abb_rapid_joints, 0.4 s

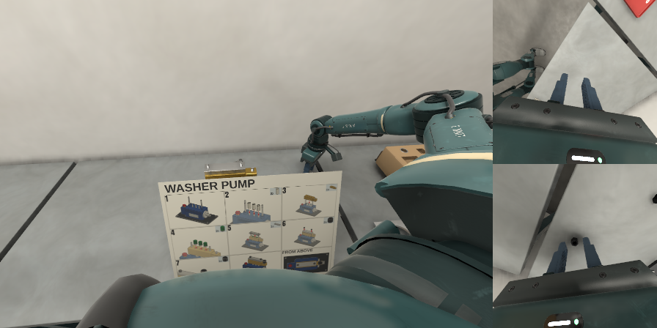R joints 81 67 -116 71 -82 57 -16, 431 -521 29, -1 0 -100, -32 95 0, 31. L joints 120 62 -122 94 -77 84 -62, 468 372 270, 0 1 -100, 100 0 0, 28. Torso joints 477. Base. Head -30 45. Camera 100 -40 588, 61 -35 -71, -50 -87 0
T_ROB_R: MoveAbsJ [80.6,67.5,-115.8,71.1,-81.7,56.9,-16.5], vmax, fine, tool0;
T_ROB_R: g_MoveTo 30.8;
T_ROB_L: MoveAbsJ [119.9,61.7,-122.0,94.2,-76.9,84.3,-62.0], vmax, fine, tool0;
T_ROB_L: g_MoveTo 27.9;
Set_torso [477.5];
Set_base [0.0,0.0,0.0];
Set_head [-29.7,44.9];

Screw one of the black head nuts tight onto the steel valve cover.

T_ROB_R: MoveAbsJ [78.1,65.9,-115.7,68.7,-80.6,55.0,-17.9], vmax, fine, tool0;
Set_base [-0.2,-0.1,0.0];
